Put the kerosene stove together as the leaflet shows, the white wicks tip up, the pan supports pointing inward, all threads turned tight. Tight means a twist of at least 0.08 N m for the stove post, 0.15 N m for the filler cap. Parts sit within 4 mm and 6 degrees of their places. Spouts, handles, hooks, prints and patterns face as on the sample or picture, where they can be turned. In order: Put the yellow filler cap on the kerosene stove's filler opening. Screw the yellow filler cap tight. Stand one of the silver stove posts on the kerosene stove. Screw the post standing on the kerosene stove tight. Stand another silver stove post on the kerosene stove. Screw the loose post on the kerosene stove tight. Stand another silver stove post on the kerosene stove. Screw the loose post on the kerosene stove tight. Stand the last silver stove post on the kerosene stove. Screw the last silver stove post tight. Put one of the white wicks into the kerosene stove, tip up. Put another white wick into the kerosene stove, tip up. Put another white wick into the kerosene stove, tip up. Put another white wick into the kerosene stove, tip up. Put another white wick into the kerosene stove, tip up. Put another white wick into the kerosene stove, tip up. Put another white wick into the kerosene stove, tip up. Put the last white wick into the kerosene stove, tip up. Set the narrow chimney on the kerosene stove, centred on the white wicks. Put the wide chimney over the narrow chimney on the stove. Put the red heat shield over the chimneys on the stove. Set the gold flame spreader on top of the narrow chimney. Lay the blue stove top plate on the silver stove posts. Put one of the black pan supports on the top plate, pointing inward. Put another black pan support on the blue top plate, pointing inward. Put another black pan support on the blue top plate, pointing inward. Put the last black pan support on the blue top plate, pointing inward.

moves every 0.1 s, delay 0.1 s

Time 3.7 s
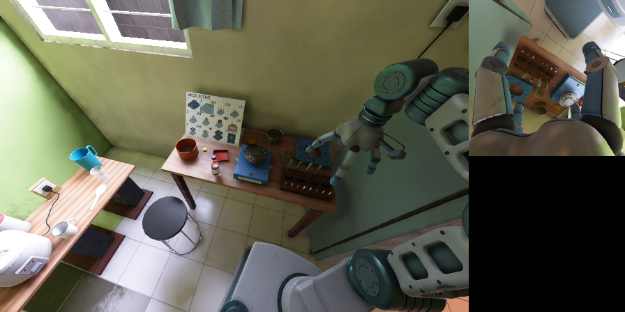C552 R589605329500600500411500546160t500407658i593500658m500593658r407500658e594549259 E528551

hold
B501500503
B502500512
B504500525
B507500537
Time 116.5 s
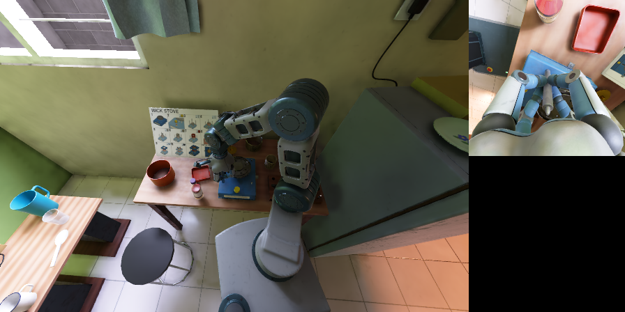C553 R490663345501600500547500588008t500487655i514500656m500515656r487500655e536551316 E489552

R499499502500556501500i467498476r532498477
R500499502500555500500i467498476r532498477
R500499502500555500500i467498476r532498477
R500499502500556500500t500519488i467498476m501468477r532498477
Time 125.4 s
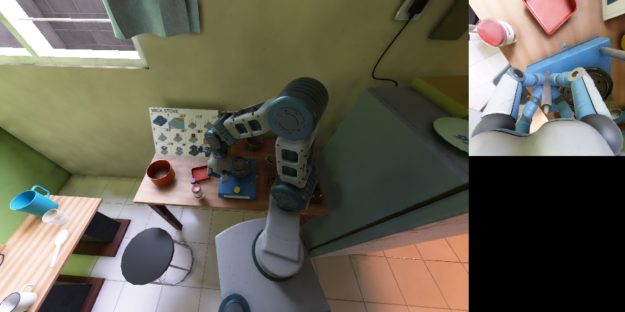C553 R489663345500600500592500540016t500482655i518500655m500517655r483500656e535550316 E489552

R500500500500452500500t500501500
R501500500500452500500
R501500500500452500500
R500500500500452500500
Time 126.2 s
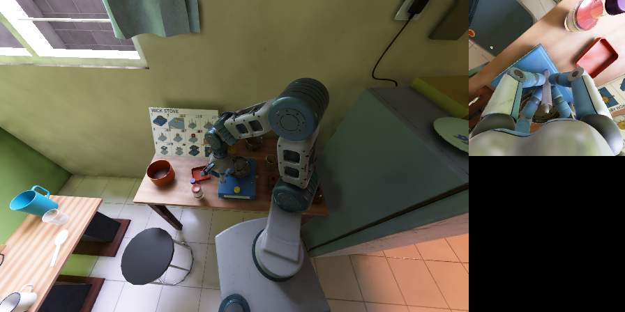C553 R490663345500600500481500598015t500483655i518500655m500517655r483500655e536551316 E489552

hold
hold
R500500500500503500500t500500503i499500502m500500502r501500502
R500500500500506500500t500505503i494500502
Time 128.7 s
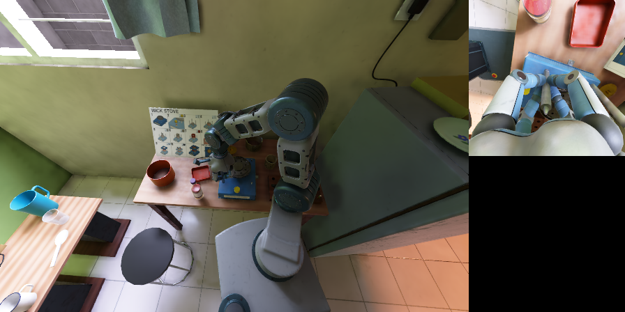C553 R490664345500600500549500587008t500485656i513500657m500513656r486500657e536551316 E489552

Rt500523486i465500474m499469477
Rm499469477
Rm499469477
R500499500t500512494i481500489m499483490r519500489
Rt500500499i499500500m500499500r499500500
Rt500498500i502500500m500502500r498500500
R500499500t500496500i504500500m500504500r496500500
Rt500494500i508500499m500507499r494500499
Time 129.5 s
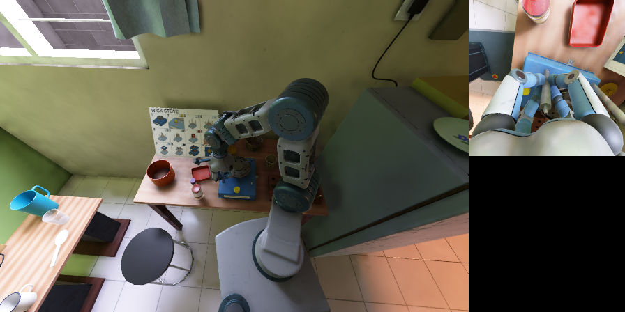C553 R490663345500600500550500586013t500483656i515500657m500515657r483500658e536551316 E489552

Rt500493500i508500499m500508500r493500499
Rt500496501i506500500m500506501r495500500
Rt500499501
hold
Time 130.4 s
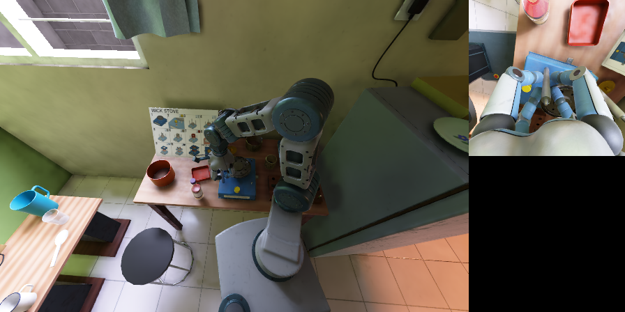C553 R490659345500600500551500586027t500477657i523500657m500523657r477500657e538550315 E489552

R502463500500499500500
R507469500500496500500
R517478501500492499500
R530487502500486499500
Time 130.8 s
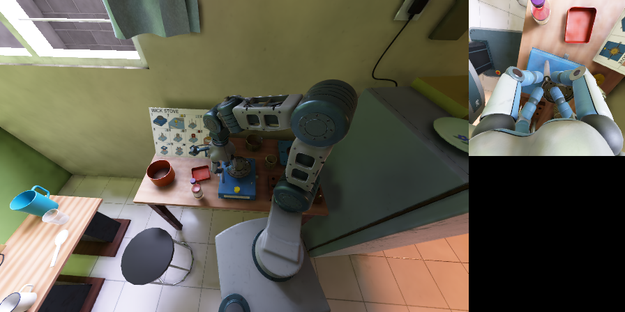C553 R492644345500600500547500588027t500477657i523500657m500523657r477500657e545549310 E489552

R541495503500481500500
R549499504500477500500
R553502504500476499500
R554504504500475499500
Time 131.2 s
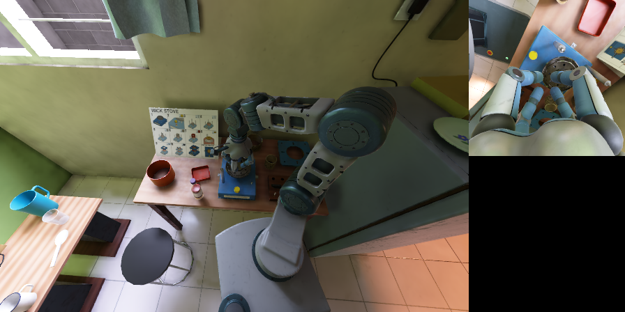C553 R509642347500600501520499598027t500477657i523500657m500523657r477500657e557548303 E489552

R554505504500475499500
R554506504500475500500
R554507504500475500500
R554507503500475499500
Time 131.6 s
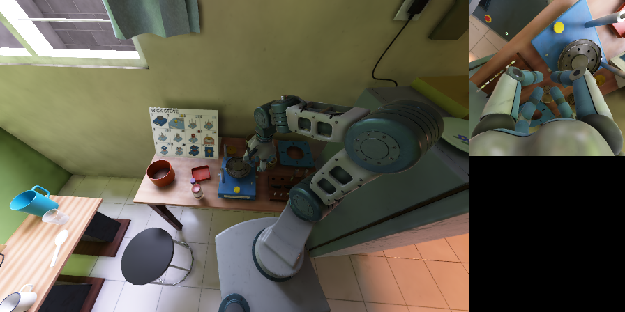C553 R533645349499600501484499599027t500477657i523500657m500523657r477500657e567548295 E489552

R553508504500475499500
R553509504500475499500
R553509504500475499500
R552510504500475499500
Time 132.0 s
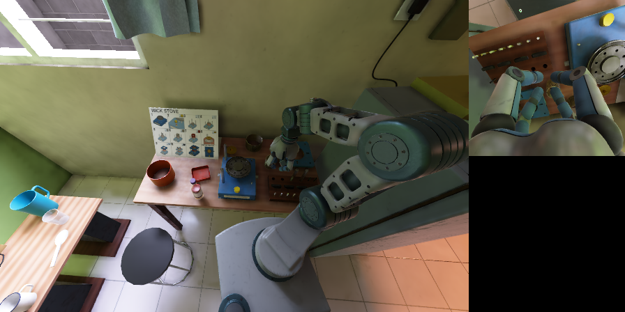C553 R555648351499600500450500587027t500477657i523500657m500523657r477500657e572548290 E489552

R549513504500476499500
R544515503501478499500
R533519502501482499500
R519524502500488499500
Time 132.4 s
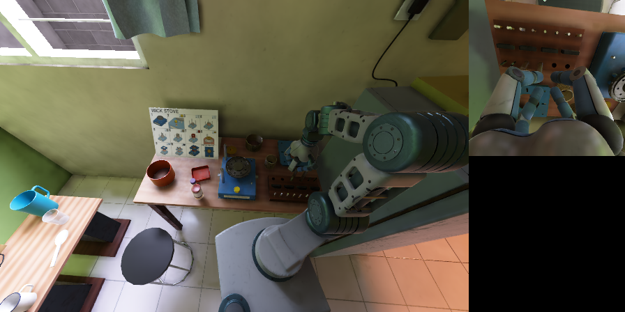C553 R575654352499600500425499566027t500477657i523500657m500523657r477500657e575548292 E489552

R508530502500494499500
R502534501e504507523
R500531499
R500522499501500500500
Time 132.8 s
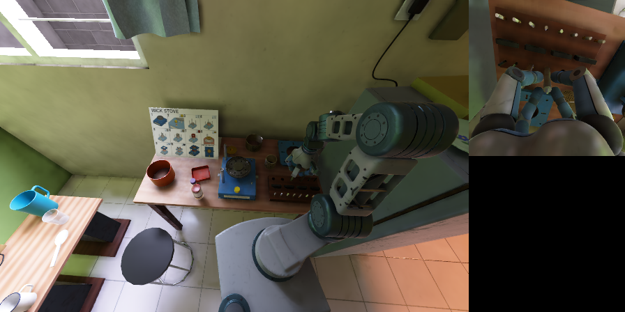C553 R579667352500600500420500559027t500477657i523500657m500523657r477500657e577550301 E489552

R499512500
hold
R500501500
hold
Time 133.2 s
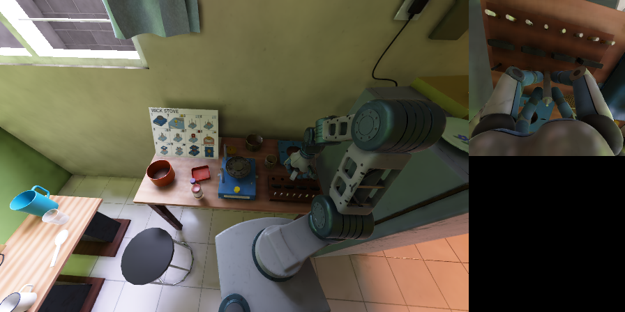C553 R578672352500600501419500559027t500477657i523500657m500523657r477500657e577552305 E489552

hold
R500504500t500505500i496500500m500496500r504500500
R499508501
R499509501t500505500m500496500r504500500
R500507500t500505500i496500500m500496500r504500500
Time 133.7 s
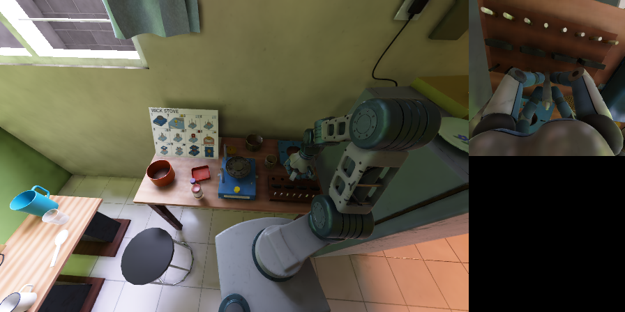C553 R578674353500600500419500559019t500481657i520500657m500520657r480500657e577552307 E489552

Rt500505500i496500500m500496500r504500500
R500501500t500505500m500496500r504500500
Ri496500500m500498500r505500500
Rt500500499i496500501m500501500
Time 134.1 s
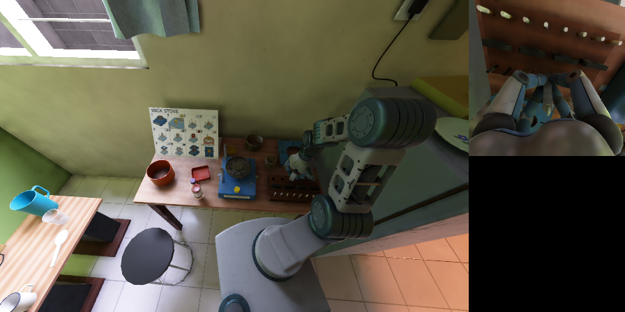C553 R578675353500600501419500559012t500486658i517500657m500517658r484500657e577553308 E489552

R500499500t500502499i501500500m500499499r501500500
R500497500t500509496i490500494m500487494r510500494
R500491500t500516492i479500487m500476487r521500487
R499484500499498500500t500520488i471500481m500469481r528500481
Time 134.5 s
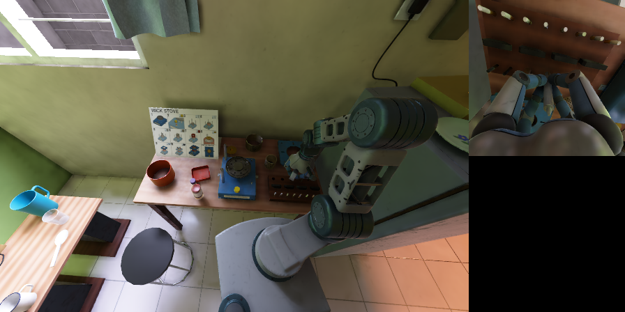C553 R578674353500600500419500559010t500487657i515500657m500516657r486500657e577553308 E489552

R496477502499491500500i473500482
R491474505500483500500m500471481
R481474510500470500500r526500483
R471477515500460500500
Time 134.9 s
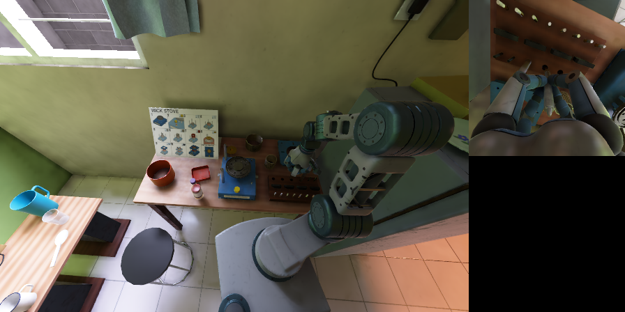C553 R576665354500600500410500544008t500488657i514500656m500516657r487500656e576550302 E489552

R463480520500454500500
R461483520500453500500
R460485520500452500500
R460487521500452500500
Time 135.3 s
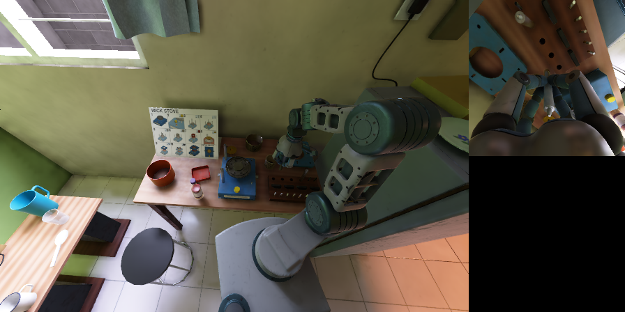C553 R560656362500600500402500479008t500488657i514500656m500516657r487500656e572550303 E489552

R460488521500452500500
R460489521500452500500
R459490521500452500500
R459492521500453500500
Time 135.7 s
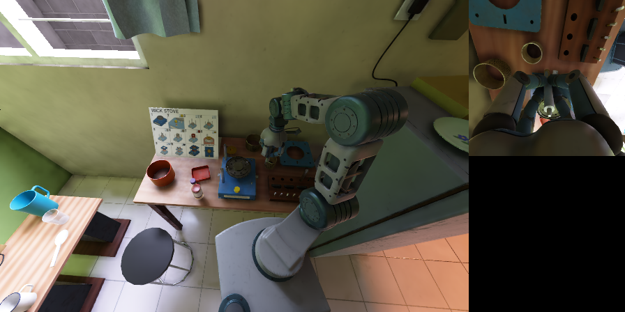C553 R543651370500600500440500420008t500488657i514500656m500516657r487500656e565551310 E489552

R463498519500457500500
R469503516500462501500
R480508511500473501500
R490510505501485500500
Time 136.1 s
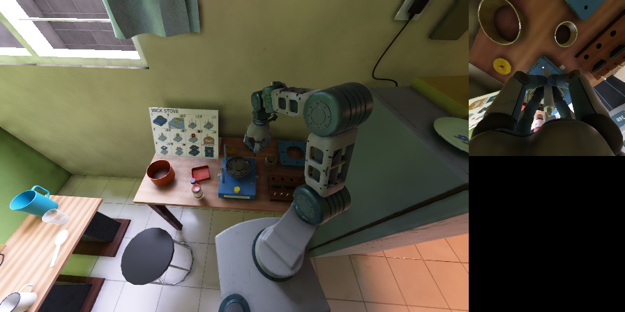C553 R528651378500600499495499400008t500488657i514500656m500516657r487500656e557553319 E489552

R497508501501494500500
R500505500
hold
R501501500
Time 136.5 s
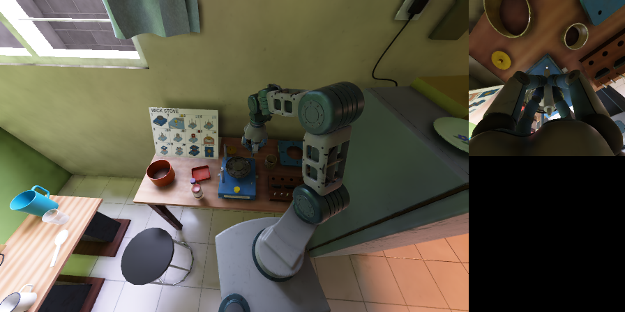C553 R527654378500600500504500400008t500488657i514500656m500516657r487500656e555554322 E489552

hold
hold
R500504500500495500500
R499508500500489500500
R499513499500487500500
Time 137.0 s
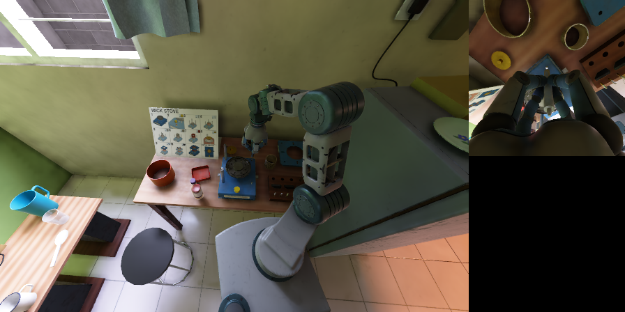C553 R527655379500600500506500400008t500488657i514500656m500516657r487500656e555554322 E489552

R500516500500488500500e500507505
R500515500500493500500
R500511500
R499507500
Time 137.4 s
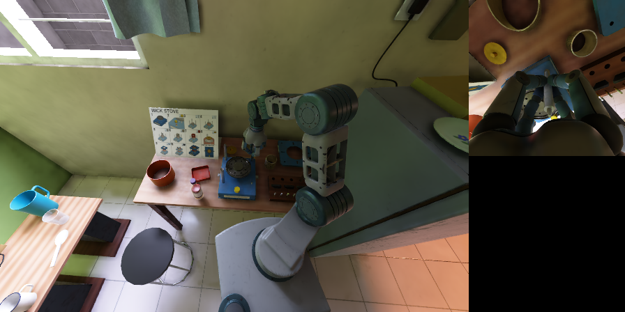C553 R527661378500600500522500402008t500488657i514500656m500516657r487500656e554557324 E489552

R500505500
hold
hold
R501502499500503500500
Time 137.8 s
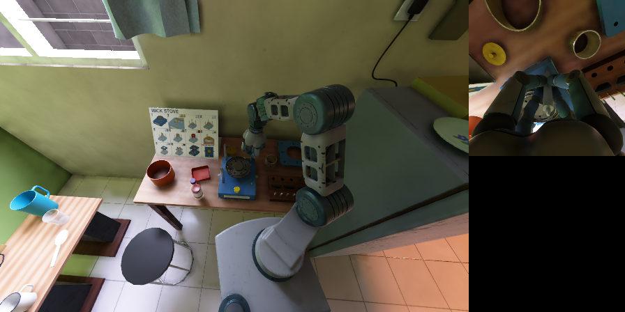C553 R527663379500600500522500402008t500488657i514500656m500515657r487500656e554558325 E489552

R501502499500523500500
R501502499500544500500
R501501499500555500500
R500501499500558500500
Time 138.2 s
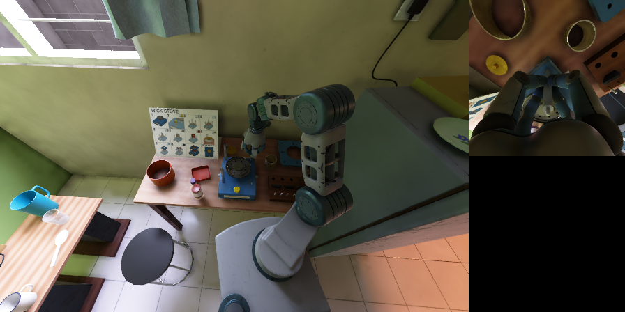C553 R527663379500600500491500400008t500488657i514500656m500516657r487500656e554557325 E489552

R500501499500558500500t500518489i473501482m501471481r526501483
R500501499500557500500
R500501499499557500500
R499501499499558500500
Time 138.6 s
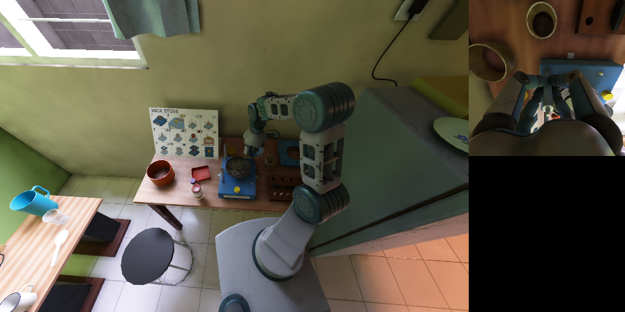C553 R527663379500600501421500439008t500488657i514500656m500515657r487500656e553556325 E489552

R499501499500558500500
R499501499500557500500
R499501500500557500500
R499501500500558500500
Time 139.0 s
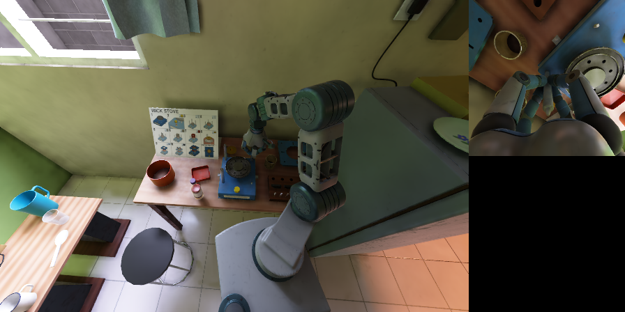C553 R527663379500600500402500518008t500488657i514500656m500515657r487500656e552555326 E489552

R499501500500558500500
R499501501500557500500
R499501501500557500500
R499501501500558500500
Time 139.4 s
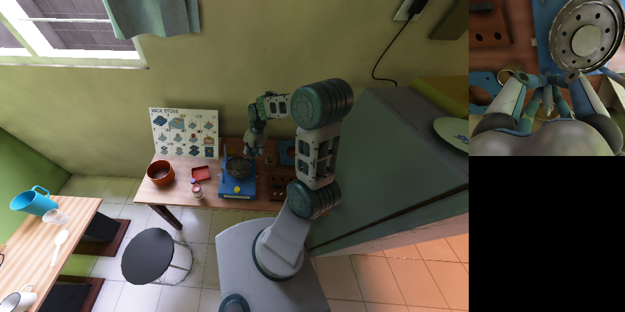C553 R527663378500600500447500585008t500488657i514500656m500515657r487500656e551554326 E489552

R499501502500558500500
R499501502500558500500
R500500502500558501500
R500501502500558501500t500518490i473501482m501471481r526501483
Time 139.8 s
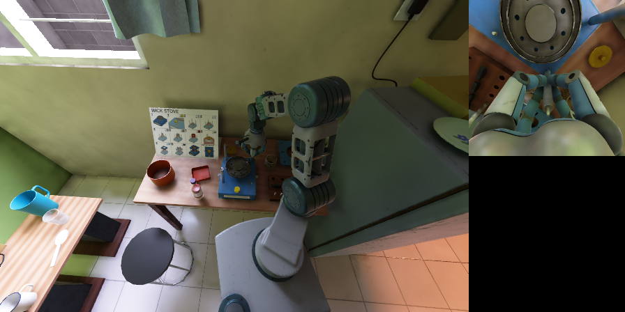C553 R527663378500600500527500596008t500488657i514500656m500515657r487500656e549553326 E489552

R500501502500557500500i473501482m501471481r526501483
R500500502500557500500i473501482m501471481r526501483
R501501501500558500500i473501482m501471481r526501483
R501501501500558500500i473501482m501471481r526501483
